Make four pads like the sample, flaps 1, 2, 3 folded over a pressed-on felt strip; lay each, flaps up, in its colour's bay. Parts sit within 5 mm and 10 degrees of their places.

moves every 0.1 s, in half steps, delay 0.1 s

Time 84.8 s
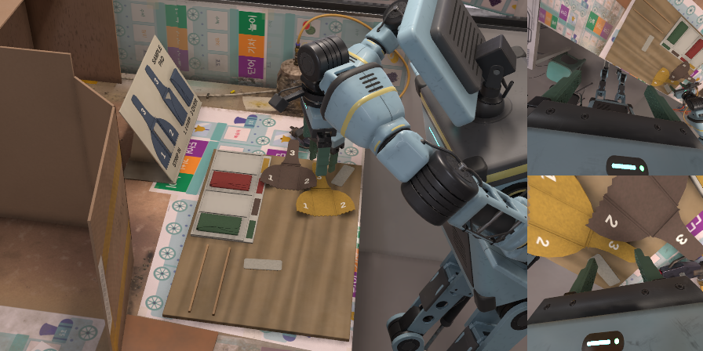C541 R556858676500600501425499567065e607757714 L531734536500600500484500599110e577705480

R573526510498466499500
R552536508500472500500
R526542505500480500500
R509538503
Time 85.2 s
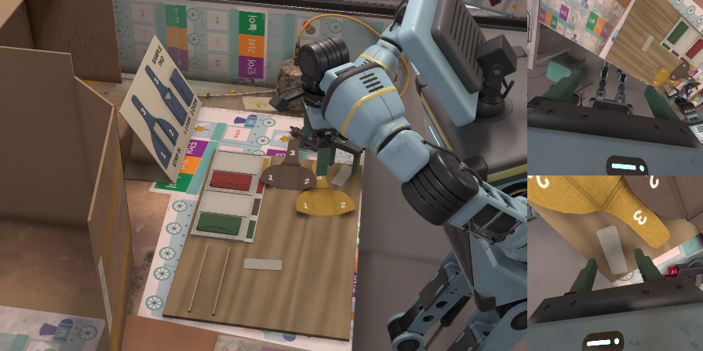C541 R568866678500600500413500549065e610756714 L531734536499600500484500599110e577705480

R502530501
R500516500
hold
hold
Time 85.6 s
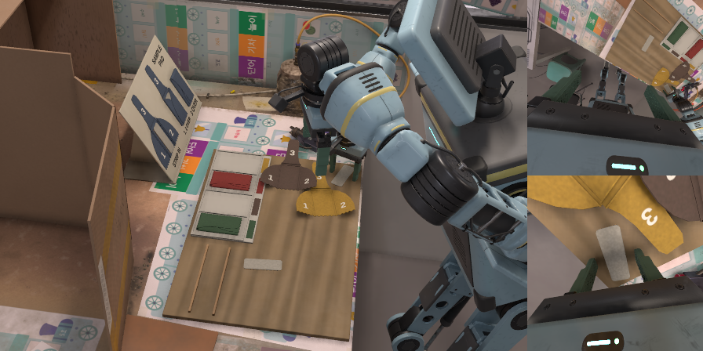C541 R568870678500600500413500548065e608758714 L531734536499600500484500599110e577705480

hold
R500502500
R500502500500500500466
R500502500
hold
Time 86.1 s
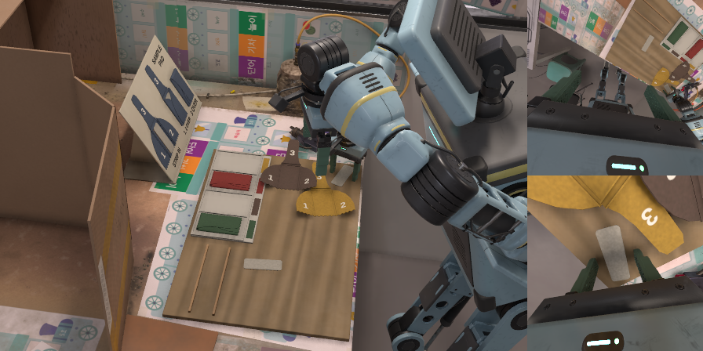C541 R568870678500600500413500548055e608758714 L531734536499600500484500599110e577705480

hold
hold
hold
R500496500
R500476500
